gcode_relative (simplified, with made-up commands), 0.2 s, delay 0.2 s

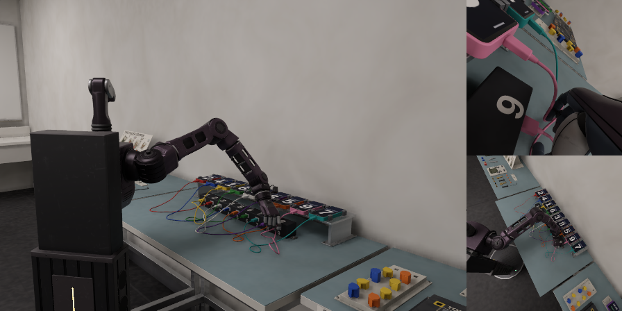R 300 -556 35, 0 1 -100, -82 -57 0, 19, tips 13 17 91, 14 62 92, 5 36 59, -9 34 53, -18 32 47. Base. Camera -1143 -646 569, 97 16 -17, 17 -99 1

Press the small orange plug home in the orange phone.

G91 G1 X-19.8 Y16.9 Z35.9 A0.0 B0.0 C0.0 S29.0
M100 (thumb) 0.5 1.2 0.0
M100 (index) -0.3 -1.0 -0.4
